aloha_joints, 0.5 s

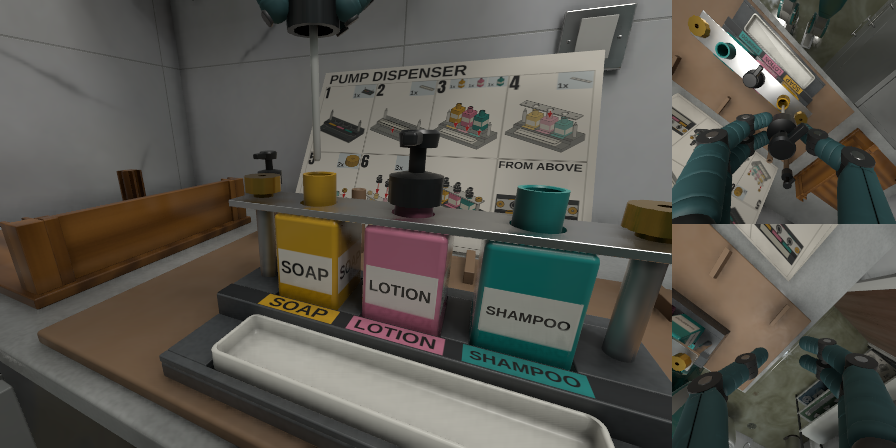R joints 110 81 -83 102 110 -92 111, 456 -288 185, 1 0 -100, 41 -91 0, 33, tips 0 -26 145, 12 24 146, -12 24 147. L joints 156 41 -125 95 -31 68 161, 416 36 242, 0 -2 -100, -33 94 -2, 25, tips 0 21 145, 12 -20 147, -12 -21 146. Torso joints 471. Base. Head 4 17. Camera 201 6 166, 95 6 -30, 6 -100 0
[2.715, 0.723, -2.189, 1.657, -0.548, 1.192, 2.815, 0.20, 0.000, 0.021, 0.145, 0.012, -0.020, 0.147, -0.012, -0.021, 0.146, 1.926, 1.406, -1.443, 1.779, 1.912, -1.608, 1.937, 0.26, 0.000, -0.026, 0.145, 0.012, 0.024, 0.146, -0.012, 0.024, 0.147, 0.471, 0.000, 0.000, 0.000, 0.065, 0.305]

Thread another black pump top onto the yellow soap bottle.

[2.698, 0.705, -2.194, 1.666, -0.556, 1.167, 2.824, 0.08, 0.000, 0.013, 0.142, 0.012, -0.013, 0.145, -0.012, -0.015, 0.144, 1.926, 1.405, -1.443, 1.779, 1.912, -1.608, 1.937, 0.26, 0.000, -0.026, 0.145, 0.012, 0.025, 0.146, -0.012, 0.024, 0.147, 0.471, 0.000, 0.000, 0.000, 0.064, 0.305]
